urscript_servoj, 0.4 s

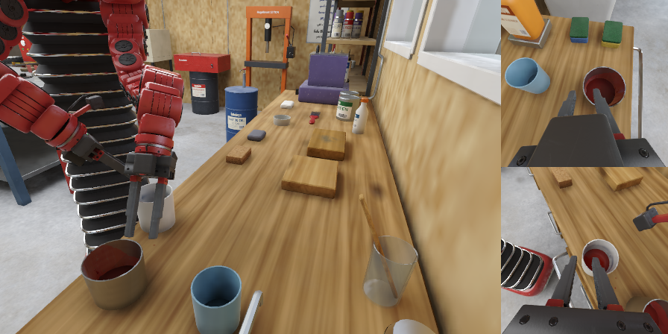R joints 46 25 -34 3 25 -30 99, 600 80 137, -15 62 -77, 97 24 1, 28. L joints -14 18 12 15 35 -28 -25, 798 77 115, 51 -33 -79, -49 -87 4, 32. Torso joints 764. Camera 1225 73 442, -79 41 -45, 45 89 2
servoj([0.7977, 0.4372, -0.5983, 0.0512, 0.4414, -0.5228, 1.7216]) # right
rq_move(167) # right
servoj([-0.2462, 0.3207, 0.2168, 0.2616, 0.6044, -0.4888, -0.4325]) # left
rq_move(154) # left
set_torso([0.764])

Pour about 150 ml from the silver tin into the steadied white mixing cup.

servoj([0.8118, 0.4408, -0.5799, 0.0905, 0.4731, -0.5811, 1.7546]) # right
servoj([-0.1707, 0.3043, 0.2299, 0.3355, 0.6861, -0.5623, -0.3325]) # left
